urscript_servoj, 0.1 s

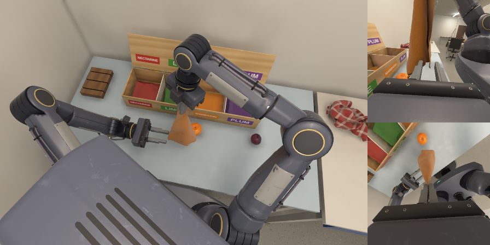R joints -2 39 65 80 -33 99 -78, 369 15 388, -15 9 -98, -57 -82 1, 2. L joints 38 50 14 119 54 67 16, 349 82 170, 0 -100 0, -100 0 0, 30. Torso joints 567. Base. Camera 37 -58 1003, 42 8 -90, 19 -98 0
servoj([-0.0322, 0.6748, 1.1312, 1.3942, -0.5767, 1.7352, -1.3566]) # right
rq_move(251) # right
servoj([0.6683, 0.8781, 0.2489, 2.0783, 0.9399, 1.1711, 0.2872]) # left
rq_move(185) # left
set_torso([0.567])
set_base([0.000, 0.000, 0.0000])

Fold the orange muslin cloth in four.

servoj([-0.0321, 0.6748, 1.1315, 1.3942, -0.5767, 1.7353, -1.3575]) # right
rq_move(255) # right
servoj([0.6475, 0.8961, 0.2654, 2.0929, 0.9724, 1.1316, 0.2674]) # left
set_base([0.000, 0.000, 0.0001])
